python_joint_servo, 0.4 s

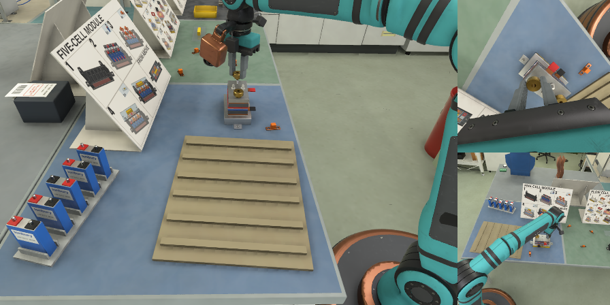R joints 49 8 89 0 83 -97, 505 -518 112, 0 0 -100, -74 67 1, 27. Base. Camera 653 341 541, -11 -75 -65, -99 13 2
arm.servo_j([0.862, 0.144, 1.550, 0.000, 1.449, -1.693])
arm.gripper.move(0.027)
base.move(0.000, 0.000, 0.000)

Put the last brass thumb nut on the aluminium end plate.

arm.servo_j([0.860, 0.144, 1.558, 0.000, 1.441, -1.691])
arm.gripper.move(0.016)
